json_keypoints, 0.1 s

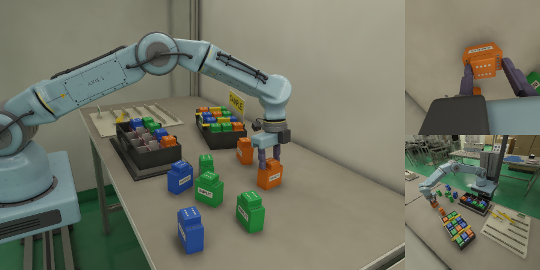R 707 -247 69, 2 -15 -99, -99 -14 0, 48. Base. Camera 170 -791 441, 44 81 -38, 88 -47 1
{"arm": {"points": [704.6, -228.3, 187.4, 740.6, -241.9, 68.7, 672.9, -251.6, 69.0]}, "base": [0.0, 0.0, 0.000]}

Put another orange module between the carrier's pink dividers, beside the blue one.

{"arm": {"points": [704.6, -228.1, 187.5, 730.3, -243.3, 68.8, 683.4, -250.0, 69.0]}, "base": [0.0, -0.1, 0.000]}
